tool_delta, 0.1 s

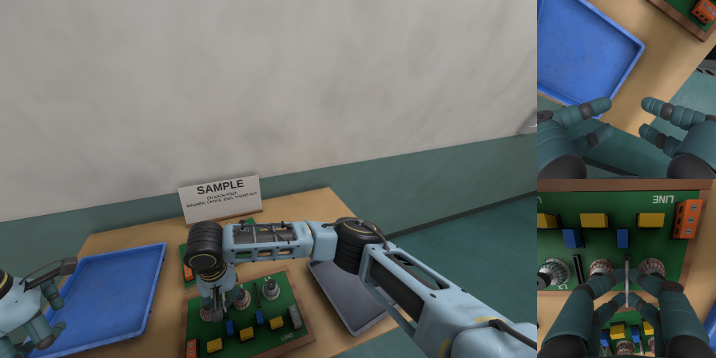R -116 517 201, 1 100 0, -96 1 -29, 0, tips 19 -6 130, 19 8 130, -19 7 131, -19 -6 131. L -399 415 108, 0 100 0, 71 0 -70, 30, tips 19 23 109, 19 -23 109, -19 -23 109, -19 23 109. Base. Camera 589, 0 58 81, 100 0 0

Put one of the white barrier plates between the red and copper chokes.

R500501510499500500500t500517490i500471481m500471481r500528481 L500500500500500500499t500500500i500500500m500500499r500500499 B500500500
